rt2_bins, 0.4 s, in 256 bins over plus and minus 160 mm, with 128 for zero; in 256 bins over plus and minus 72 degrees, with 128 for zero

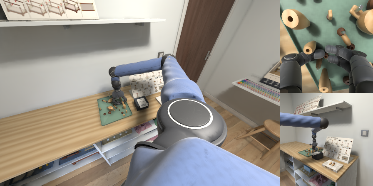R 652 -526 8, 0 0 -100, 77 63 0, 3, tips 0 -16 159, 15 5 159, -15 14 160. Base. Head -56 40. Camera 103 -80 725, 43 -63 -65, -83 -56 0

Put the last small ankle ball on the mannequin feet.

0 128 128 128 128 128 128 233 128 126 128 128 135 129 128 130 128 128 128 128 128 128
